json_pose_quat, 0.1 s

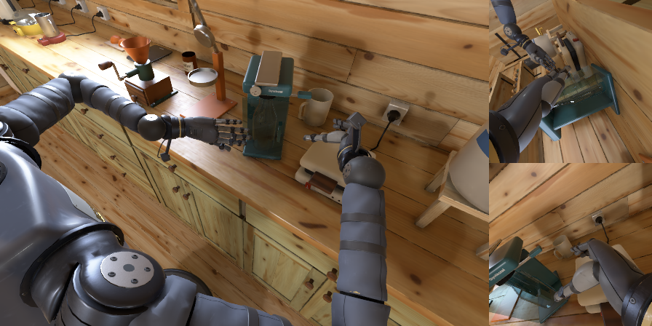R 639 -270 205, 30 85 -42, 94 -34 0, 96, tips 15 -9 124, 21 104 125, 4 103 126, -12 104 122, -28 103 103. L 554 15 135, 96 4 -29, -4 100 0, 30, tips 56 -104 74, 27 -143 97, 5 -154 102, -17 -145 97, -40 -124 84. Camera 116 -396 630, 53 40 -75, 60 -80 0
{"right": {"position": [0.639, -0.270, 0.205], "rotation": [0.310, -0.688, -0.486, -0.440], "gripper": 0.096, "thumb": [0.015, -0.009, 0.124], "index": [0.021, 0.104, 0.125], "middle": [0.004, 0.103, 0.126], "ring": [-0.012, 0.104, 0.122], "little": [-0.028, 0.103, 0.103]}, "left": {"position": [0.554, 0.015, 0.135], "rotation": [0.597, -0.016, 0.802, 0.011], "gripper": 0.030, "thumb": [0.056, -0.104, 0.074], "index": [0.027, -0.143, 0.097], "middle": [0.005, -0.154, 0.102], "ring": [-0.017, -0.145, 0.097], "little": [-0.040, -0.124, 0.084]}}

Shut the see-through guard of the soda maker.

{"right": {"position": [0.640, -0.270, 0.205], "thumb": [0.016, -0.010, 0.124], "ring": [-0.012, 0.103, 0.122], "little": [-0.028, 0.102, 0.104]}, "left": {"position": [0.529, 0.038, 0.144], "rotation": [0.596, -0.016, 0.802, 0.013], "little": [-0.040, -0.125, 0.083]}}
